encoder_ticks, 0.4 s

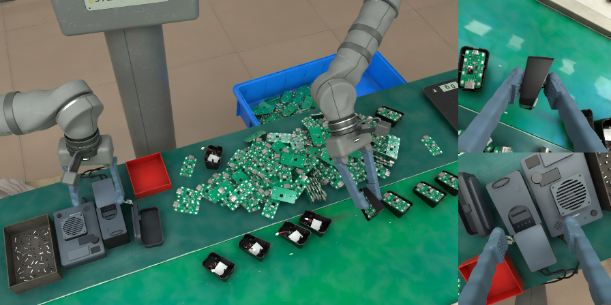R joints 64 40 -83 127 96 -117 -50, 418 -140 91, 18 -5 -98, -12 -99 3, 76. L joints 57 76 -90 117 27 -62 -62, 553 444 85, 74 19 -64, 36 -92 14, 27. Camera 940 1 940, -55 16 -82, 24 97 3
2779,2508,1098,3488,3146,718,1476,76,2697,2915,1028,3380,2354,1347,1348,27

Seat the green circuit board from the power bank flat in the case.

2816,2465,1074,3443,3258,698,1537,76,2697,2915,1028,3380,2353,1348,1348,16
